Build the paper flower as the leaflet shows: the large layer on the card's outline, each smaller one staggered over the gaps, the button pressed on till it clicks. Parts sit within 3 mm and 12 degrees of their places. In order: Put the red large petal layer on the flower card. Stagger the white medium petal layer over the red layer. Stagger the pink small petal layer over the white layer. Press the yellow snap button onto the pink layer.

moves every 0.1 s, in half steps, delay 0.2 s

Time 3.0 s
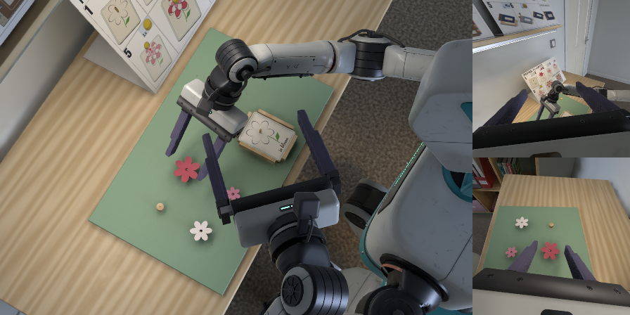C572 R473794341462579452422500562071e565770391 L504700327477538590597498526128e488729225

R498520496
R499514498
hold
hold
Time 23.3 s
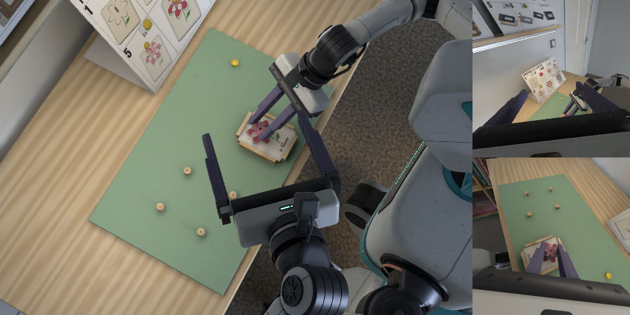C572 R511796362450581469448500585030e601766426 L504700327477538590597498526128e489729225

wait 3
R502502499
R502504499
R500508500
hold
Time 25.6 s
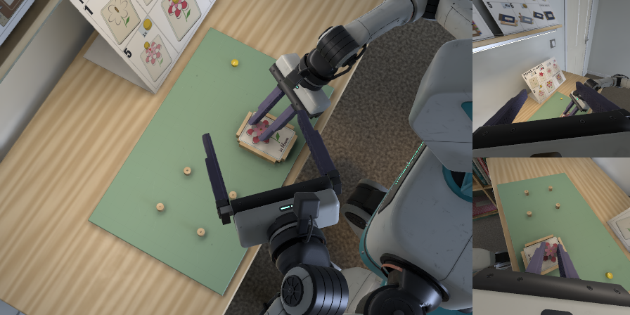C572 R511797362450581469448500585030e601767426 L504700327477538590597498526128e489729225

R500504500500500500510
hold
hold
hold
hold
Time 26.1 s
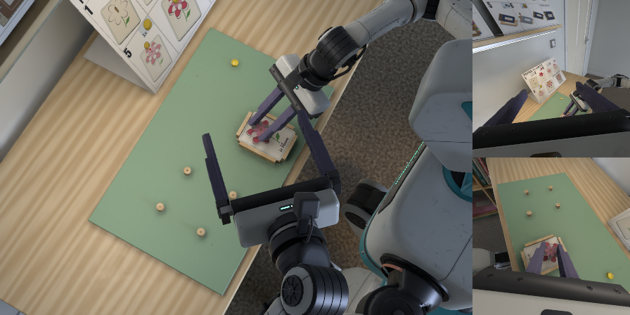C572 R511798362450581469448500585031e601767426 L504700327477538590597498526128e489729225

hold
R499484503
R497466508500502500491
R489458532500508500500
R481462564500518500500
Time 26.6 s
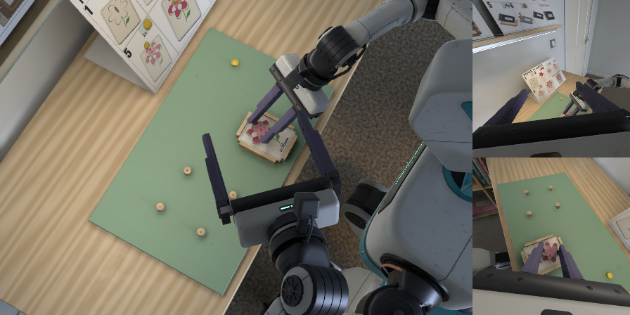C572 R511797362450581469448500585040e601766426 L504700327477538590597498526128e489729225

R474478587500526500500
R472492599500530500500
R470502605500534500500
R469508603500534500500
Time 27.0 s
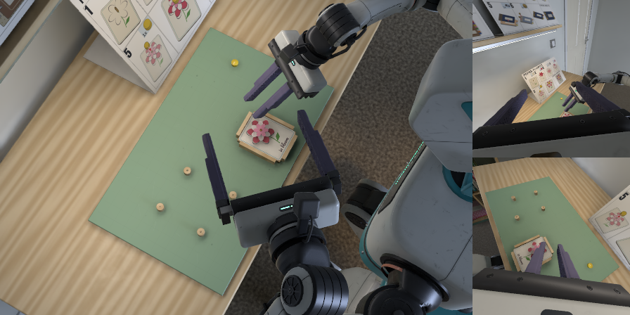C572 R507789374446581476459500591031e602762429 L504700327477538590597498526128e489729225

R472520595501532502500
R476532582501526502500
R482534558500518500500
R489528535500512500500
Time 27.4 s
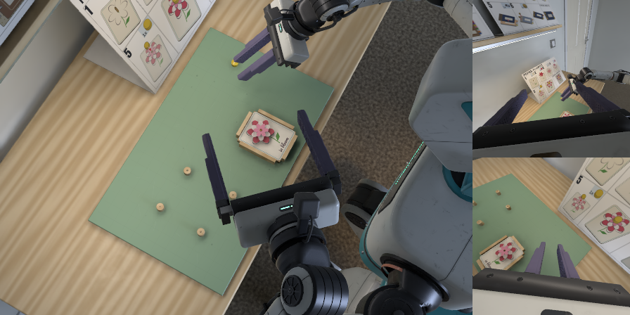C572 R500791396442581489482500598031e606761430 L504700327477538590597498526128e489729225

R496518515
R498506505
R499500503
R500500500
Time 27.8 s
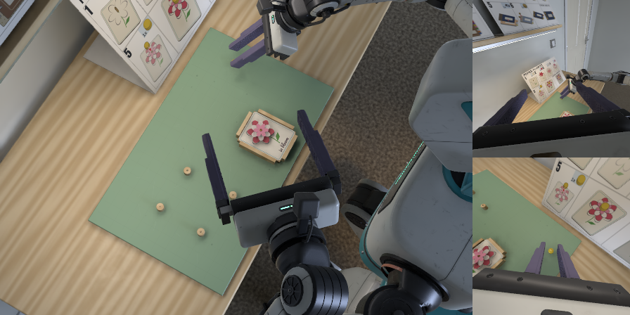C572 R498797405441581495492501600031e607763430 L504700327477538590597498526128e489729225

hold
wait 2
R497510499
R493522499
R493526499
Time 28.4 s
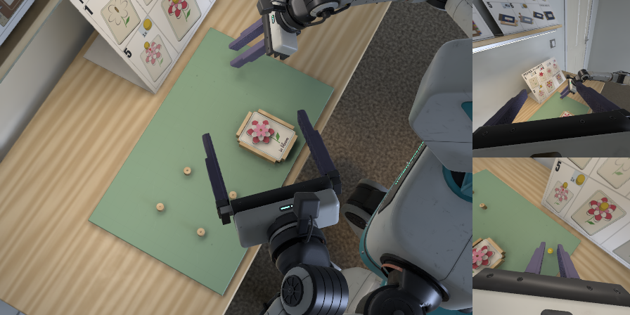C572 R498797406441581495492500600031e607763430 L504700327477538590597498526128e489729225

R496524500
R497520499
R500514500
R500506500
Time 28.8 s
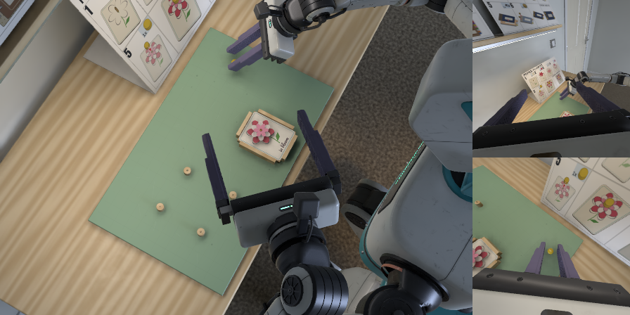C572 R497803406441581495492500600031e607766429 L504700327477538590597498526128e489729225

hold
hold
R500500500500500500469
hold
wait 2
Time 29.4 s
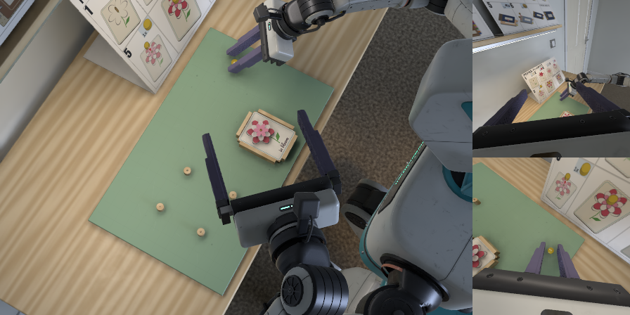C572 R497804406441581495492500600031e607766428 L504700327477538590597498526128e489729225

hold
hold
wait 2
R500492500
R499480498
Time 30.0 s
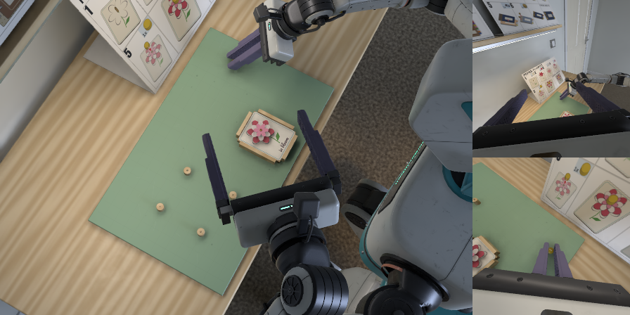C572 R497804406441581495492500600014e607766428 L504700327477538590597498526128e489729225

R500462496500498500500
R504448487500494500500
R512444462500490500500
R520448438500486500500
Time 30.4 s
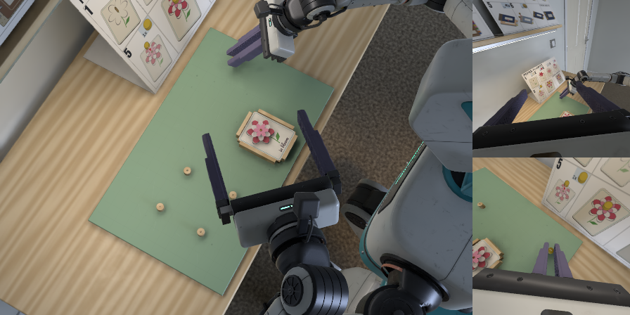C572 R497798405441580494491500600014e606764429 L504700327477538590597498526128e489729225

R527468417500482500500
R531488406500480500500
R532498403500480500500
R531500406499482498500
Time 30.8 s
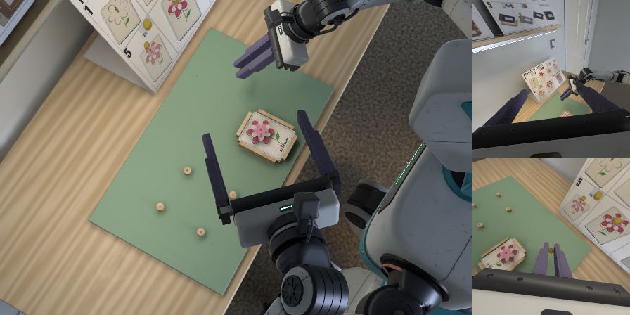C572 R502789390442580488479500598014e604761430 L504700327477538590597498526128e489729225

R529504407499482498500
R528510414499484498500
R522518437
R512524462500496500500
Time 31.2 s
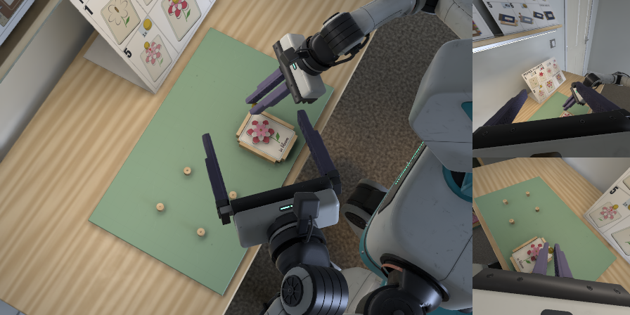C572 R508789370444581480466500594014e600763427 L504700327477538590597498526128e489729225

R504522482
R502518495498498501500
hold
R501502502500500500500
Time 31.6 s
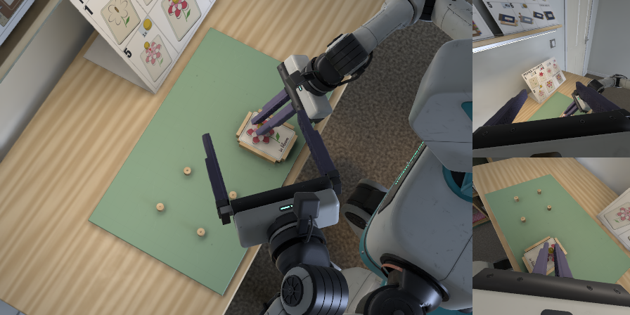C572 R511794362445581478463500593014e598766425 L504700327477538590597498526128e489729225

hold
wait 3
R498502501
R500506500
R500508500
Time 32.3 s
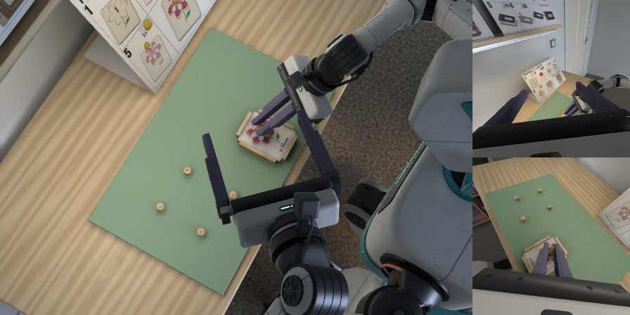C572 R511795362445580478463500593014e599767425 L504700327477538590597498526128e489729225

R500510500
R500512500
R500514500
R501516502
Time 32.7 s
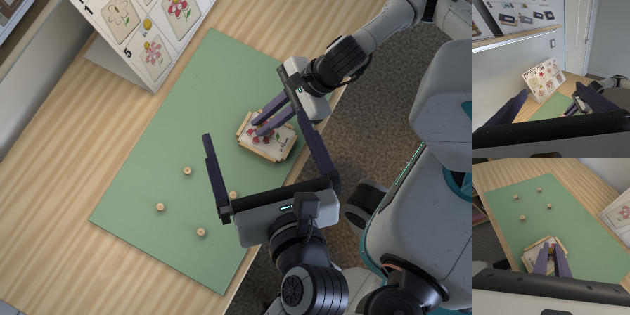C572 R511796362445580478463500593014e600768425 L504700327477538590597498526128e489729225

hold
hold
R500506500
R500500500
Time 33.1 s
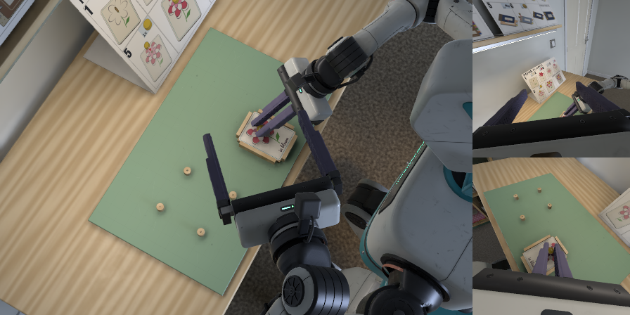C572 R511797362444580478463500593014e601768425 L505700327477538590597498526128e489729225

R500498500
hold
hold
hold
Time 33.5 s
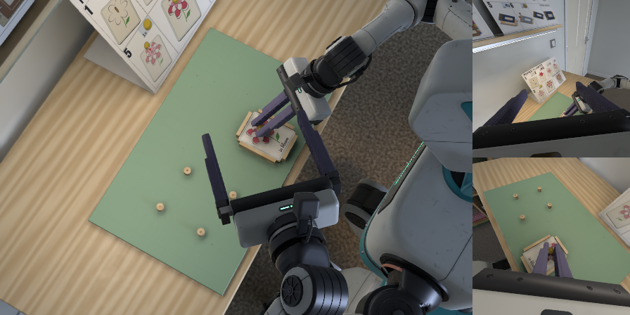C572 R511797362445580478463500593014e600768425 L504700327477538590597498526128e489729225

R500500500500500500511
hold
hold
hold
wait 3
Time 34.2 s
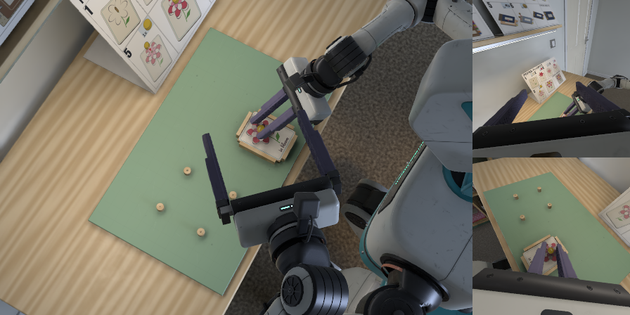C572 R511796362445580478463500593025e600768425 L504700327477538590597498526128e489729225

hold
R500486500
R502470499500500500540
R507452501500500500540
R514438506500500500540
R529430512500500500540
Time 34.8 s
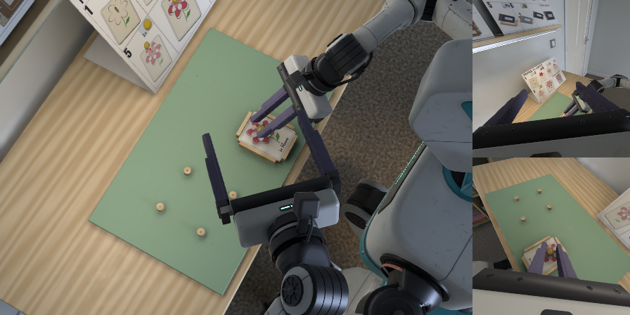C572 R511793362445580478463500593025e599767425 L504700327477538590597498526128e489729225

R540428518500500500540
R545436518500500500540
R544446516500500500531
R533460512
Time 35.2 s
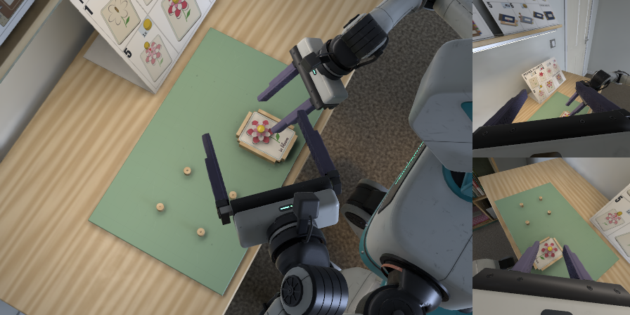C572 R517779365444580478463500593069e599759429 L504700327477538590597498526128e489729225

R522474509
R512488505
hold
hold
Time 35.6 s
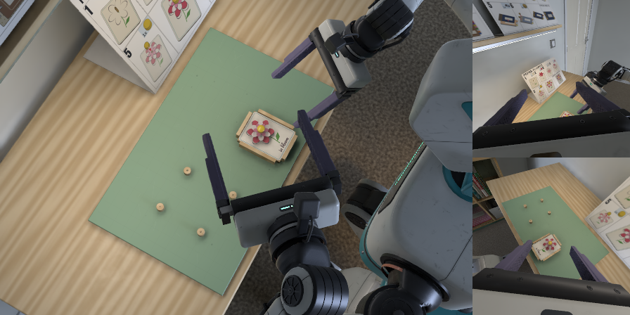C572 R525769368444580478463500593100e603754432 L504700327477538590597498526128e489729225

hold
hold
hold
hold
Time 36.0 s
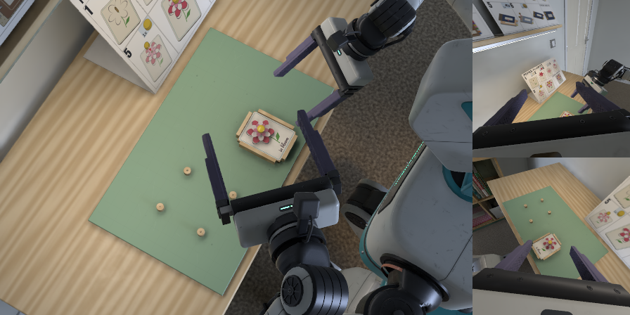C572 R525769368444580478463500593100e603754432 L504700327477538590597498526128e489729225

hold
hold
hold
hold
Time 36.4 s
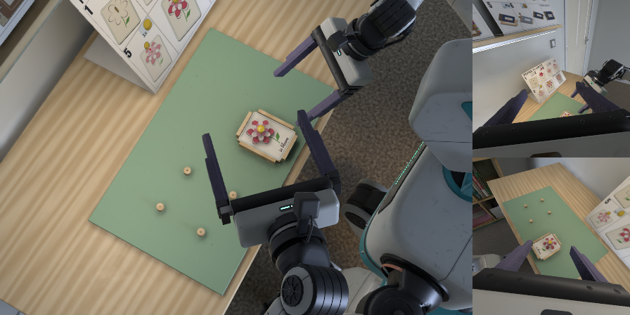C572 R525769368444580478463500593100e603754432 L504700327477538590597498526128e489729225

done
